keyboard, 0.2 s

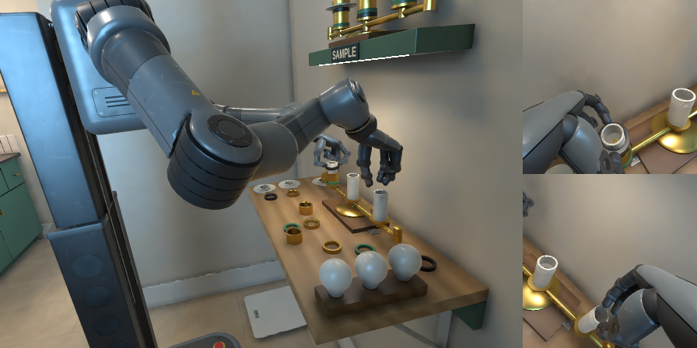R 250 260 647, -1 100 0, 94 1 35, 21, tips 17 28 124, 25 66 125, 6 65 125, -13 40 67. L 208 314 921, 1 92 -40, -100 -3 -9, 25, tips 19 -18 108, 27 -74 108, 6 -45 65, -13 -42 58. Base. Camera 421, -3 33 94, 100 9 0

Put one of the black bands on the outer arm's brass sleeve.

R> x1 L> d1 f11 x15
